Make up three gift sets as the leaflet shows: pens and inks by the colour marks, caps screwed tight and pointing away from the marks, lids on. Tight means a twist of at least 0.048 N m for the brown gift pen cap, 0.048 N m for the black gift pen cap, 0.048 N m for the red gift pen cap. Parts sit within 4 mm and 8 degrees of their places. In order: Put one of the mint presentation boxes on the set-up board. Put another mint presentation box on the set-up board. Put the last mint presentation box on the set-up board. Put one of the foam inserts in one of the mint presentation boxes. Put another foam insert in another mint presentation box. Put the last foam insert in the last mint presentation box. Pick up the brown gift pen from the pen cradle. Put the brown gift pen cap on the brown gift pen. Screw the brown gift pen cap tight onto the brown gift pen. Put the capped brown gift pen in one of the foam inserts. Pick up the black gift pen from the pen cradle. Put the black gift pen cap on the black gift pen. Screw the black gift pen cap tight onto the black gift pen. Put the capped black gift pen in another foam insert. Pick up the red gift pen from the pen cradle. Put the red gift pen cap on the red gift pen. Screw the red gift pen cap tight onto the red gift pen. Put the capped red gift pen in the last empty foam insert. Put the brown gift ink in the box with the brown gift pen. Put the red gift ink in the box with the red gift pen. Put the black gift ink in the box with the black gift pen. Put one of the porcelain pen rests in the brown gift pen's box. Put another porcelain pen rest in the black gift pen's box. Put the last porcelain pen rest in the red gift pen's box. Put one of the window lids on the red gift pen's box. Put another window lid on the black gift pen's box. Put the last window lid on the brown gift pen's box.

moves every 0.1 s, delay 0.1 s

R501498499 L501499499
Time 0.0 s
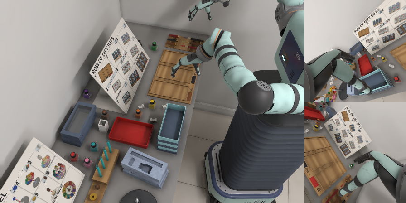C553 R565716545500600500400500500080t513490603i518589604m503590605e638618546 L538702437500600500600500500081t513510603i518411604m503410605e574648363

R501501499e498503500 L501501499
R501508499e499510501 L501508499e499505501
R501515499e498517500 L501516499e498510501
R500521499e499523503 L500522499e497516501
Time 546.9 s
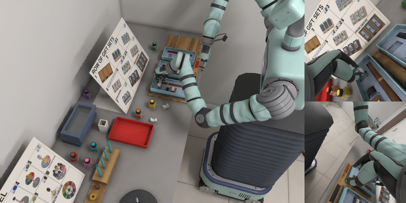C553 R569751495500600500463500407023t512515605i513564606m505536562e604652556 L514770488495600499597504474005t513474604i513450605m506463553e562749415

L502506498498500507500e498499495
L502506498498500506500
L501506499498500505500
L501505499499500504500
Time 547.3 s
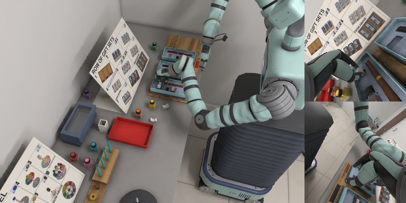C553 R569751495500600500463500407023t512515605i513564606m505536562e604652556 L514773488485599496596513473005t513474604i513450605m506463553e561749412

L501503499
L500502499
L501501499
L501501499
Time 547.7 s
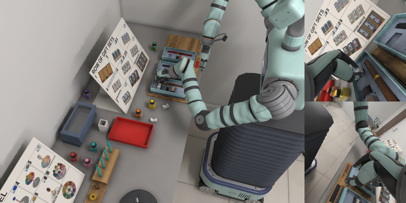C553 R569751495500600500463500407023t512515605i513564606m505536562e604652556 L514775488483598495595515473005t513474604i513450605m506463553e562749412

L502500500
L503499500
L503499500
L502499500
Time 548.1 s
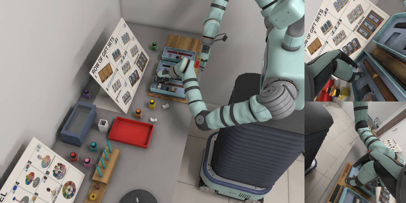C553 R569751495500600500463500407023t512515605i513564606m505536562e604652556 L514776488483598495595515473005t513474604i513450605m506463553e562750412

L501499500500500498500
L500500499501499496500
L500500499502499495500
L499500499502500495500
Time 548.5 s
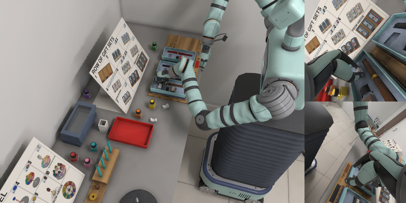C553 R569751495500600500463500407023t512515605i513564606m505536562e604652556 L514776488488599496596511474005t513474604i513450605m506463553e562750413

L499500499501500494500
L499500498501500493500
L499499499502500494500
L499499499502500495500
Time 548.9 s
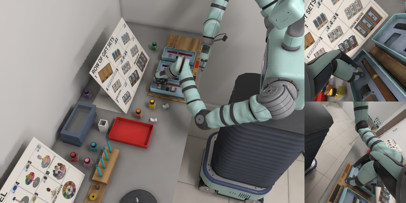C553 R569751495500600500463500407023t512515605i513564606m505536562e604652556 L514777488497600498597503474005t513474604i513450605m506463553e562749413

hold
hold
L501499499
hold
L501499498
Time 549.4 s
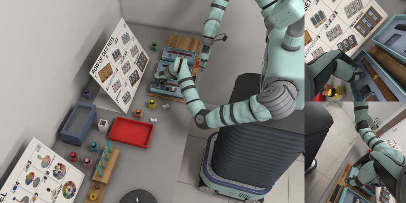C553 R569751495500600500463500407023t512515605i513564606m505536562e604652556 L514777488500600499597500474005t513474604i513450605m506463553e561749413

L501500498
hold
hold
Lt500494498i501505498
Lt500501500i500501500
